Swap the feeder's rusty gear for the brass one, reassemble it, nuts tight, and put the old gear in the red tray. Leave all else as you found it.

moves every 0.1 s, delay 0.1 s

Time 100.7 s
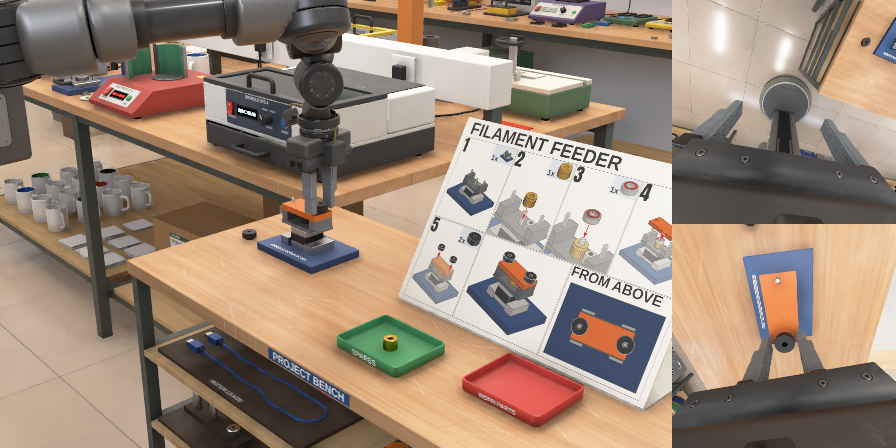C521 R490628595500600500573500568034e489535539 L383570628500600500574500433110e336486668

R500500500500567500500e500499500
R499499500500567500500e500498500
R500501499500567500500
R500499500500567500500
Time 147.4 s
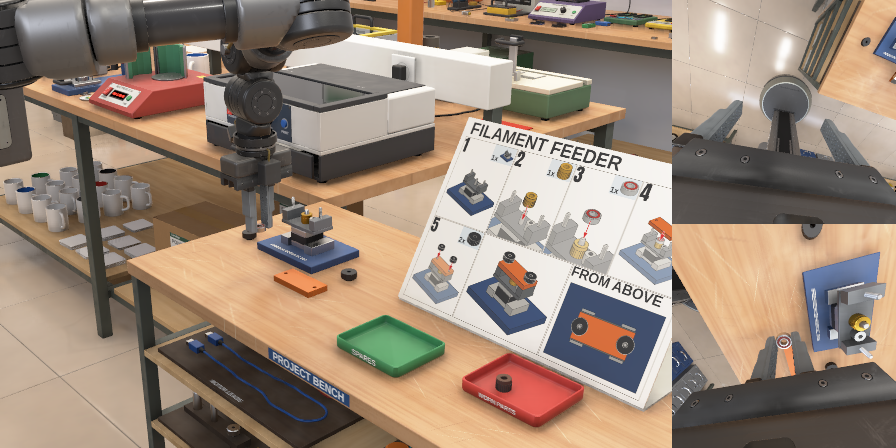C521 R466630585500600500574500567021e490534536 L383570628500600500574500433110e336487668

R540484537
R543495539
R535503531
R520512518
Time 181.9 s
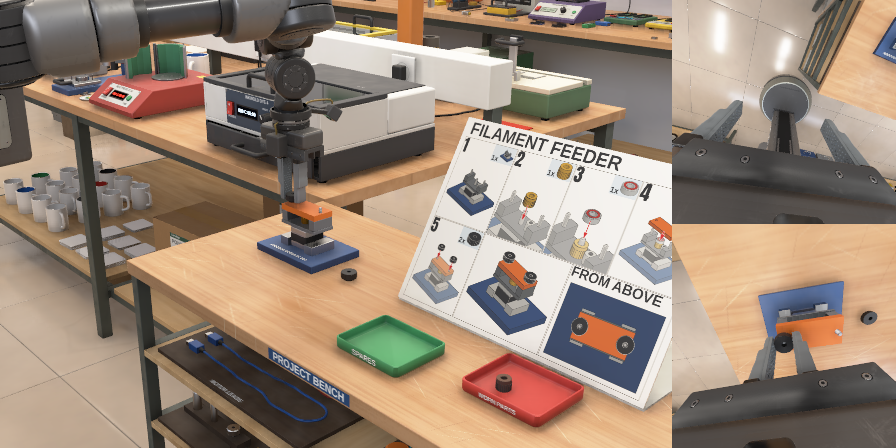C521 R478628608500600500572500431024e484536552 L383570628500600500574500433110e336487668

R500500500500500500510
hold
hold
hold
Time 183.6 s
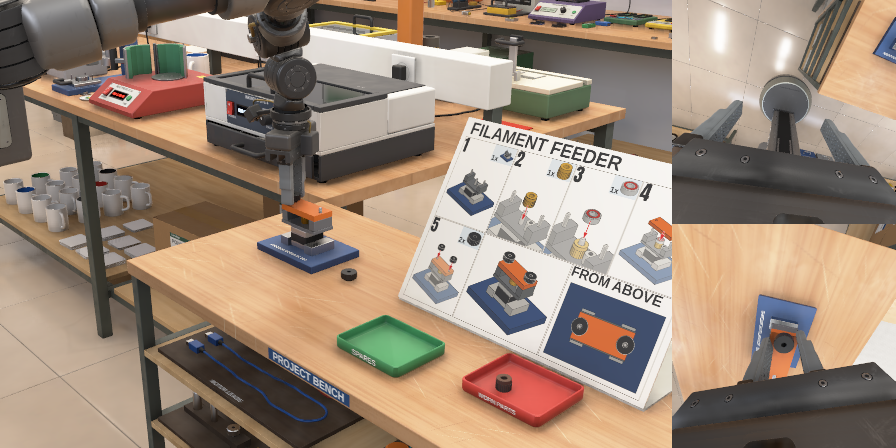C521 R478628608500600500527500596034e481527556 L383570628500600500574500433110e336486668

R500500500500431500500e501502499
R500500500500431500500
R500500499500432500500e502502497
R500499500500432500500
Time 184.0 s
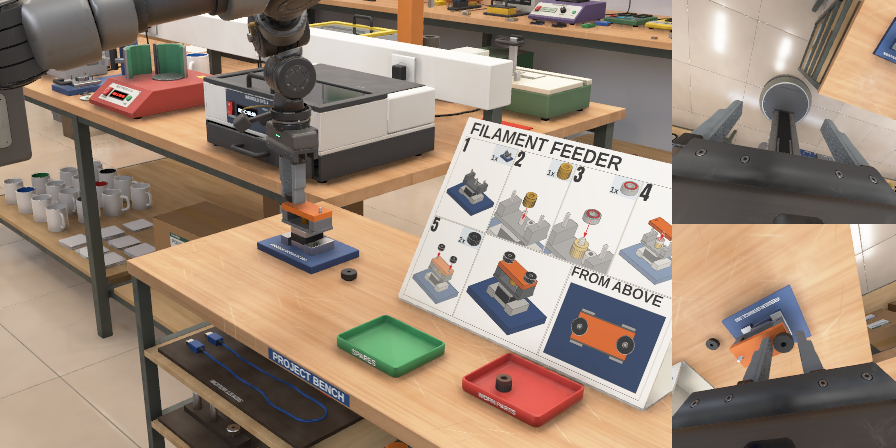C521 R478628608500600500442500582034e481527555 L383570628500600500574500433110e336486668

R500500500500431500500e501500498
R500499500500430500500e501502499
R500500499500432500500
R500500500500432500500e501502499
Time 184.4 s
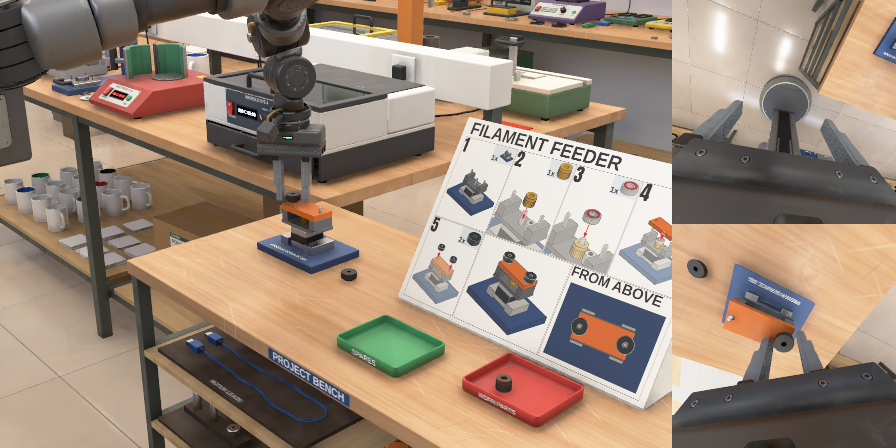C521 R478628608500600500400500506034e481527555 L383570628500600500574500433110e336486668

R500500500500431500500
R499500500500431501500e500503501
R500499500500431500500
R500500500500435500500
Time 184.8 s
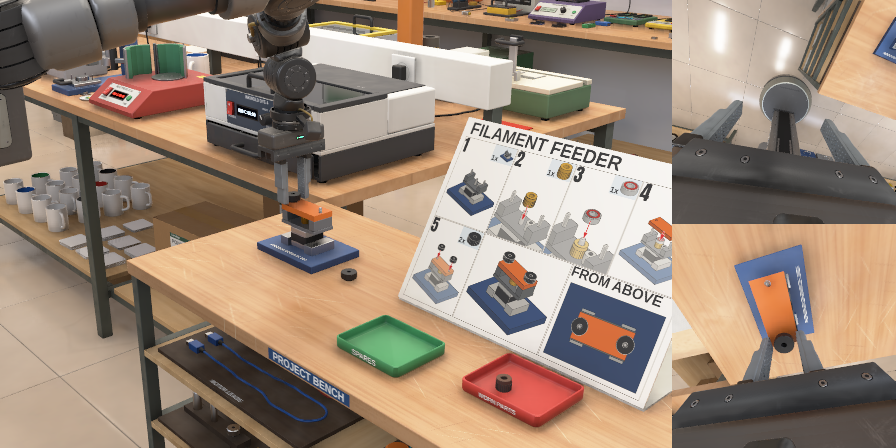C521 R478628608500600500432500427034e481527555 L383570628500600500574500433110e336486668

R500499500500456500500
R499499500500479500500
hold
R500500500500500500500
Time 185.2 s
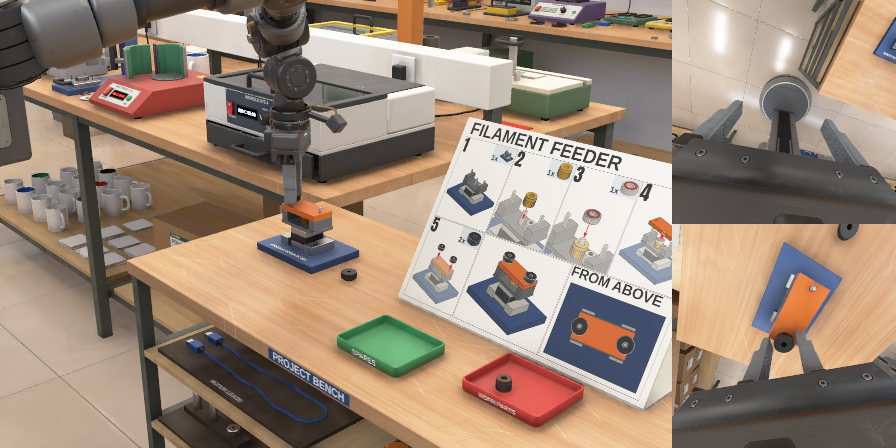C521 R478628608500600500487500401034e480525556 L383570628500600500574500433110e336486668

hold
R500500500500501500466
R500500500500500500500
hold
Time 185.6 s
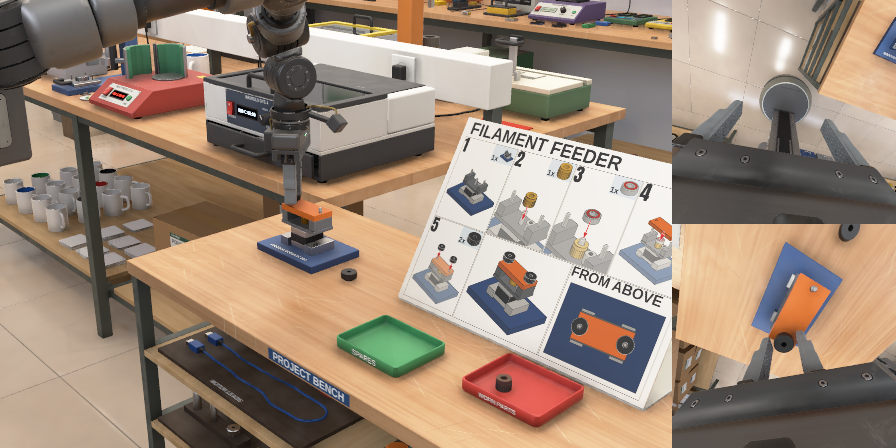C521 R478628608500600500487500401034e480525556 L383570628500600500574500433110e336486668

hold
hold
hold
R500500500500513500500
R500500500500537500500
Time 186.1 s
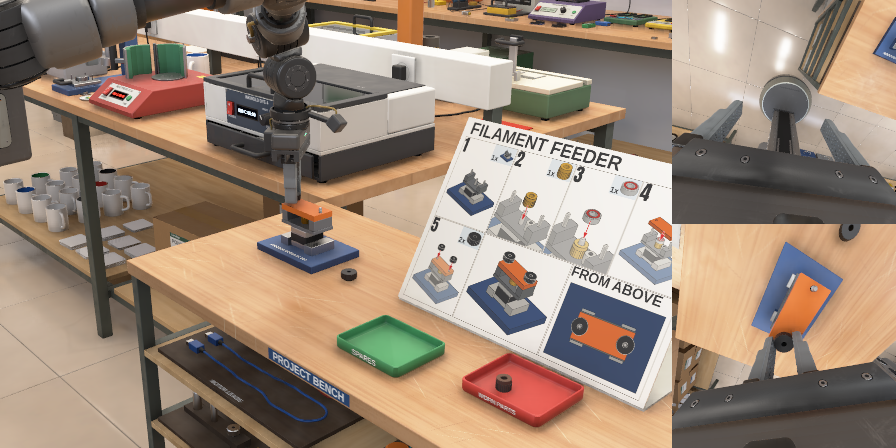C521 R478628608500600500486500401025e480525556 L383570628500600500574500433110e336486668

R500500500500558500500
R500500500500567500500
R500500500500568500500
R500500500500569500500
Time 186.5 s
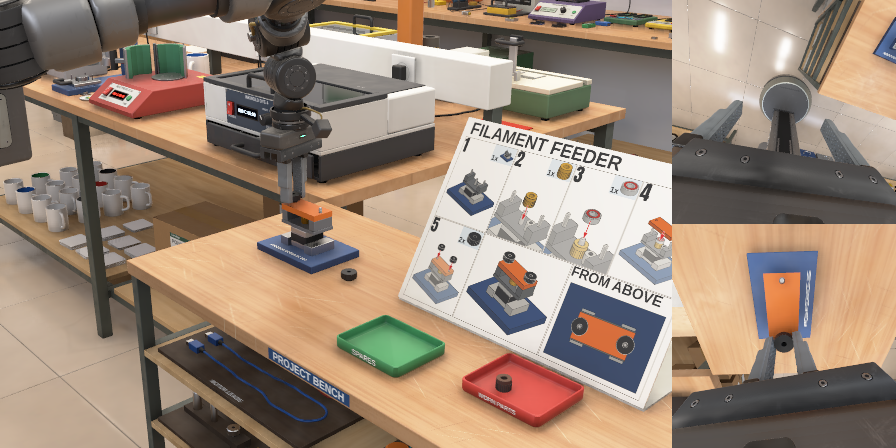C521 R478628608500600500432500426025e482529555 L383570628500600500574500433110e336486668

R500500500500569500500
R500500500500569500500
R500500500500569500500e501510499
R500500500500568500500e500502500
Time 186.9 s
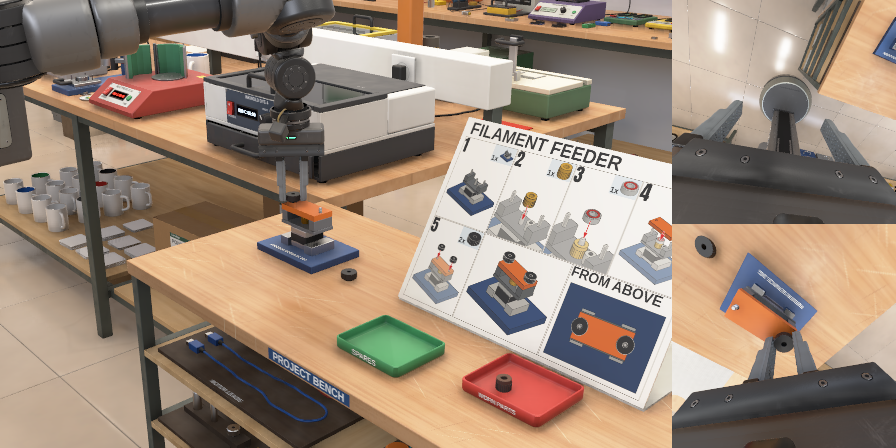C521 R478628608500600500402500518025e483535553 L383570628500600500574500433110e336486668

R500500500500568500500
R500500500500568500500e500499500
R500500500500569500500e500500500
R500500500500569500500e500496500
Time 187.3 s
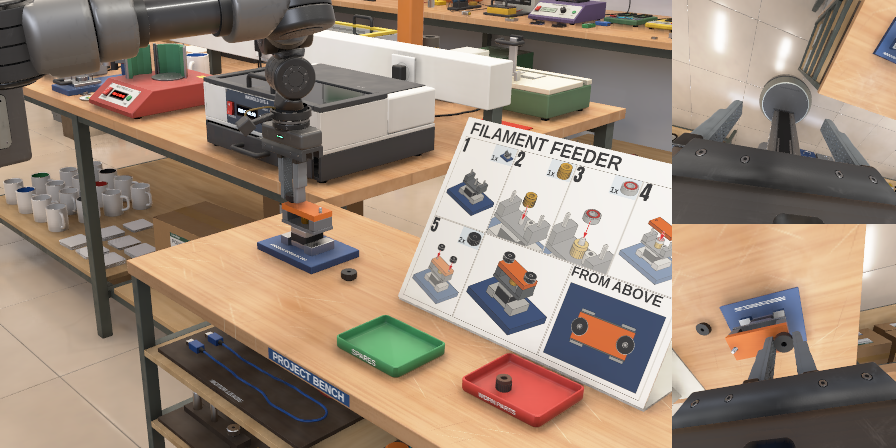C521 R478628608500600500452500587025e483535553 L383570628500600500574500433110e336486668

R500500500500568500500e500500500
R500500500500569500500e499497501
R500500500500569500500
R500500500500569500500e500500500
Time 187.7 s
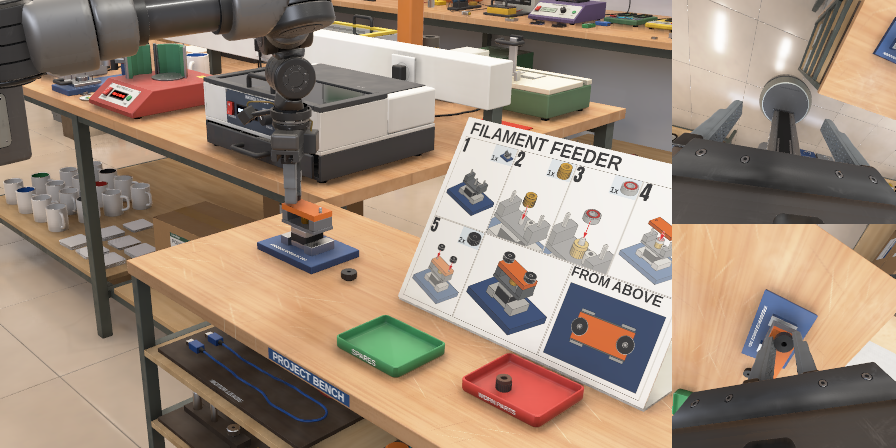C521 R478628608500600500538500593025e483535553 L383570628500600500574500433110e336487667

R500500500500568500500
R500500500500569500500e499497501
R500500500500569500500
R500500500500569500500e499496501
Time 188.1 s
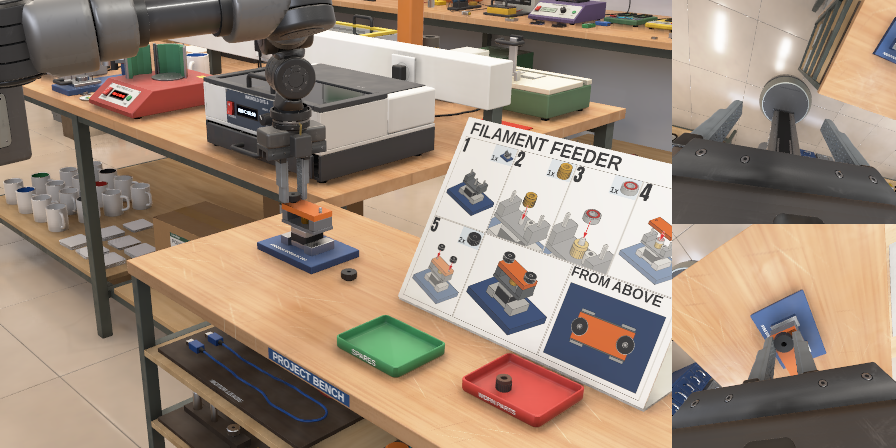C521 R478628608500600500592500539025e484536552 L383570628500600500574500433110e336486668

R500500500500568500500
R500500500500569500500e501504499
R500500500500555500500
R500500500500532500500
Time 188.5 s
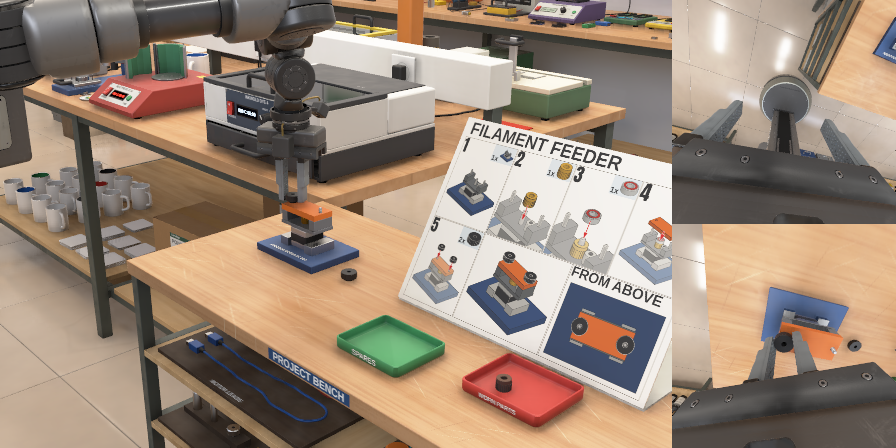C521 R478628608500600500588500453025e484537552 L383570628500600500574500433110e336487667

hold
hold
hold
R500500500500500500510
hold
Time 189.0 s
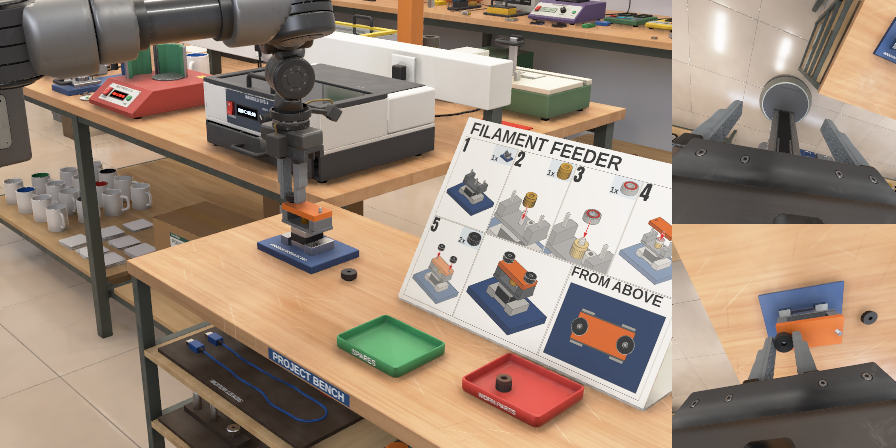C521 R478628608500600500572500431025e484538552 L383570628500600500574500433110e336487667

hold
hold
R500500500500487500500
R500500500500463500500
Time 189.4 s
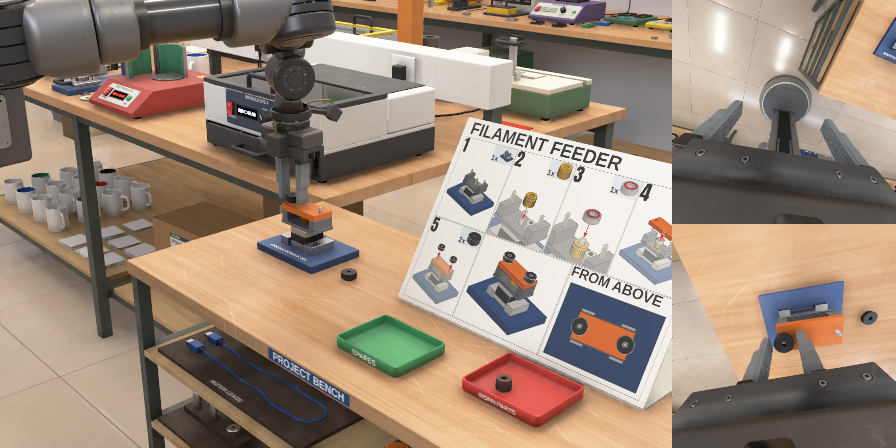C521 R478628608500600500572500431035e484538552 L383570628500600500574500433110e336487667

R500500500500442500500e497487504
R500500500500433500500
R499500500500432500500
R499499500500431500500
